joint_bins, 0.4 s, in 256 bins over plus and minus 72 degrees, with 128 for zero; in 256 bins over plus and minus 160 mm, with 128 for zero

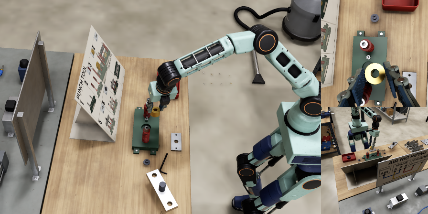R joints 17 45 39 73 -43 72 -79, 646 -9 1059, 10 -24 -97, -96 -28 -3, 38. Torso joints 397. Base. Camera 739 1086 2410, -6 -63 -77, -100 0 8

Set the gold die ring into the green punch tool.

116 147 120 100 131 140 146 2 128 128 128 128
